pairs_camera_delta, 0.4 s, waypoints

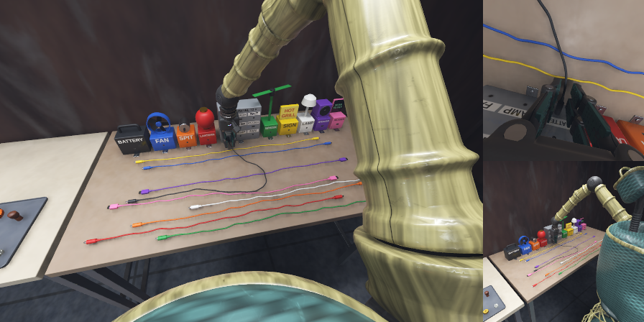R -56 -92 877, -3 63 78, -98 14 -14, 21. Base. Head -13 44. Camera 590, 0 -71 -70

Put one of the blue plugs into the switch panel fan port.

position x=+1 y=+0 z=-5 rotation rx=+0.1 ry=+0.0 rz=+0.0 grip=+25 | base forward=+0 left=+0 turn_left=+0.0
